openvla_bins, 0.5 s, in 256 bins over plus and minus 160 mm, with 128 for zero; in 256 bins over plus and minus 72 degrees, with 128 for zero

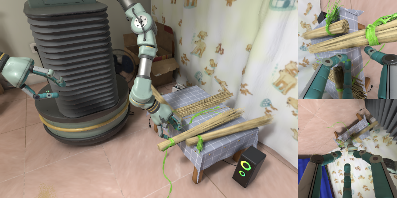R -299 -39 615, 74 39 55, 36 -92 16, 36, tips 0 -26 147, 22 13 147, -22 13 147. L 122 130 823, 65 62 44, -56 79 -27, 34, tips 0 56 146, 8 -3 146, -9 -3 147. Camera 834, -2 -83 -56

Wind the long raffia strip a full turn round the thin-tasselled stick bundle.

128 128 128 128 128 128 65 128 128 128 128 128 128 128 128 128 127 111 117 129 129 130 33 128 128 128 128 128 128 128 128 128
